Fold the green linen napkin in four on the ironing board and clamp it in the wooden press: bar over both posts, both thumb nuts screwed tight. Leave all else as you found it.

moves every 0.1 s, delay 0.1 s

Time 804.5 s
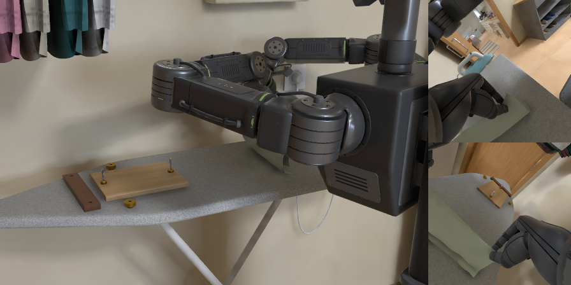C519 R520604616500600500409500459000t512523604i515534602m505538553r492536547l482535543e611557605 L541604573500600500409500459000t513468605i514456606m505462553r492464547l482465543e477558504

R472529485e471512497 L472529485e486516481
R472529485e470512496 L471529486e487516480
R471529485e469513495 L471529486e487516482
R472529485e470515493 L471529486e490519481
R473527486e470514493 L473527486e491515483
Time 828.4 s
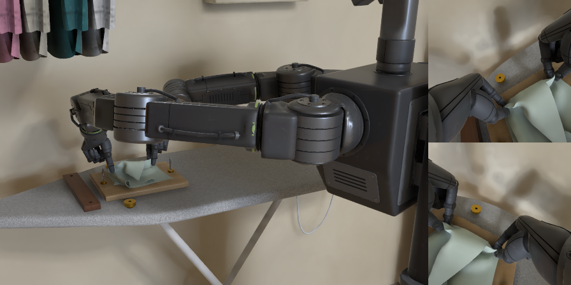C519 R455623573484595473463520591000t506533603i516536603m505538553r492536547l482535542e548570565 L431623562530595493543480412000t513474604i515463604m505463553r491464547l482465542e464566479

Rt507507498
R503499501 L502499500
R503498502 L502499501
hold
hold
R503499500
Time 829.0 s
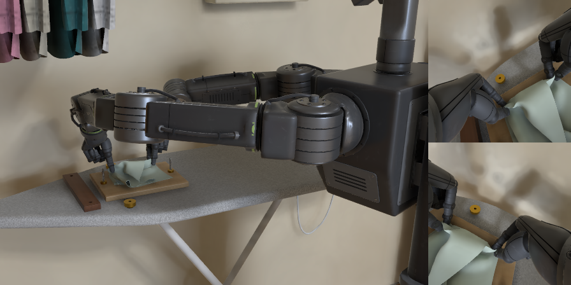C519 R455623574484595473463520591000t507532604i517535603m505538553r492536547l482535543e548570565 L431623562530595494543480412000t513474604i515463604m505463553r491464547l482465542e464566480

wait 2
Rm500500501
Rt506503499i499501500m500499503r500499501l500500501 Lt501486496i502508496m500500502r500500501l500500501
Rt506494501i497513503m500498506r500498505l501498503 Lt500497499i499492501m500501506r500502505l501502504
Rt506489501i497522503m500500506r500498507l501498505 Lt500504500i498482502m500500507r500501505l501502506
Rt506489501i496523503m500500505l500499503 Lt500507500i498479501m500499506r500502507
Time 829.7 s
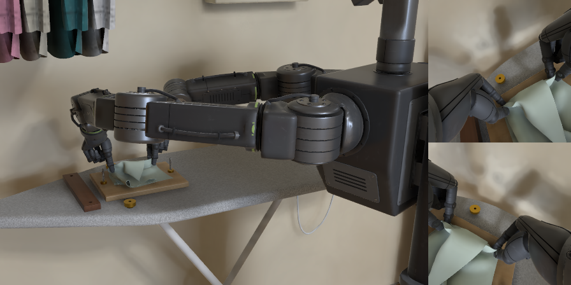C519 R456623574484595473463520591000t508529604i515538604m505536557r492534550l482534545e548570565 L431623562530595494543480412000t513473604i514459604m505463556r492465549l482466545e464566480

Rt503492500i497520500m500500504l500500502 Li499483501m500500505l500501503
Rt501497500i499508499m500500502r500500502l500500501 Li499493500
Rt500499500i500502499m500500502l501499503 Lt500501500m500500501l500500502
R502498500l500500501 L502496499m500500501r500500501
R502491500l500500501 L502486500i500501500
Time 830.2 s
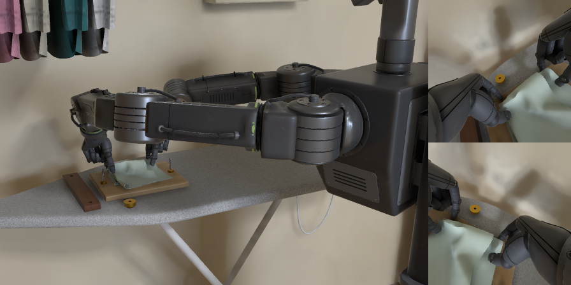C519 R456623574484595473463520591015t513520605i513559605m505537562r492534555l482533550e548570566 L431623562530595493543480412015t513480604i512441605m506463562r492467555l482467550e464566480

R503482499i500499500 L501474499
R505470499l500500501 L499463494499496501500
R508463499500499500500 L496459489499490502500e498475489
R516466498502494500500 L494468486497479504500
R526475496504488499500e522481531 L494480485496468506500
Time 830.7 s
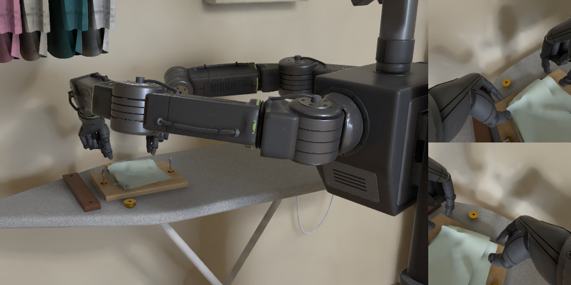C519 R457612574484595473462519590015t513520605i513558605m505537562r492534555l482533550e550564569 L429611560529596495552480417015t513480604i513442605m506463563r492466556l482467550e463558476

R538486495507481499500e533484542 L493491483495461507500
R548495494508477499500e541485546 L491496482495457508500
R554500493509474499500 L490499480495456508500
R556502492509473498500 L489500479495456509500
R557503491509473498500 L489500478495456509500
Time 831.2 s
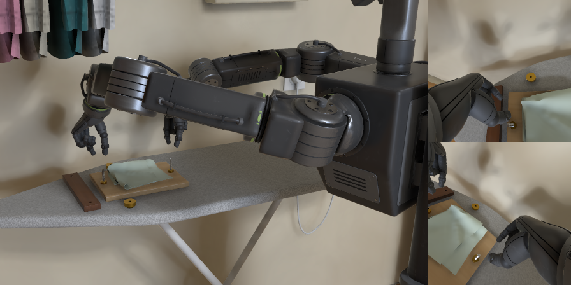C519 R473609572491598480439510579015t513520605i513558605m505537562r492534555l482533550e563558584 L425609553521598502588482456015t513480604i513442605m506463563r492466556l482467550e464550471

R557503491509473498500 L488500478495455509500e506488518
R557503492509473498500 L489500479494455509500
R556503492509473498500 L489499480494455509500
R553503492509475498500e541493519 L492500484494457509500
R547502493508477498500 L495501488494460508500e511503536
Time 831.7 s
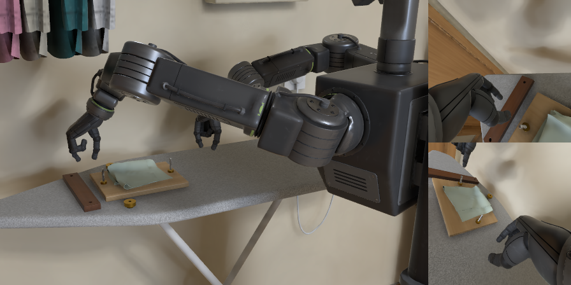C519 R495610569497600492415502552015t513520605i513558605m505537562r492534555l482533550e581556597 L420610545507600503598493517015t513480604i513442605m506463563r492466556l482467550e466545476

R538502494506482498500 L496507490496472506500e508505528
R529501495504486498500 L496513490
R518501496503491499500 L497512492
L498508494499498500500
L500503497
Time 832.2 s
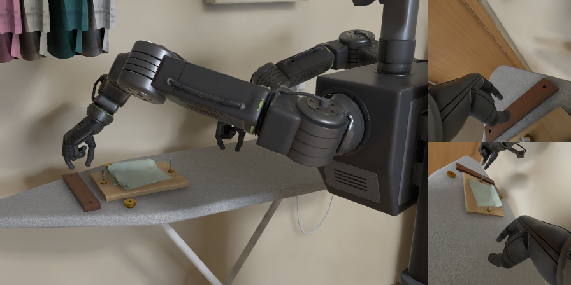C519 R508611568500600500405500532015t513520605i513558605m505537562r492534555l482533550e593554601 L417613541500600500589500546015t513480604i513442605m506463563r492466556l482467550e468547484

R502500500
hold
hold
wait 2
R500500499
hold
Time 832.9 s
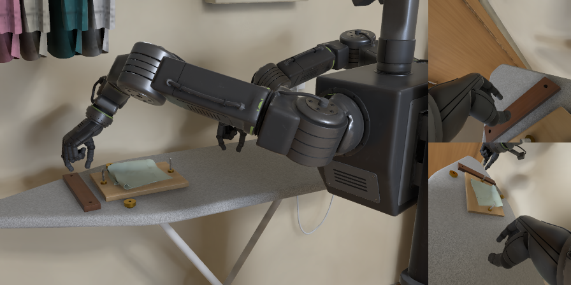C519 R508611568500600500405500532015t513520605i513558605m505537562r492534555l482533550e594554601 L417614540500600500589500546015t513480604i513442605m506463563r492466556l482467550e468547484

hold
R501499499
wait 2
Rt500499500i500501500
Rt500493501i500509502m499501508
Rt500482501i503520502m498511528
Rt500475500i505523500m498535540
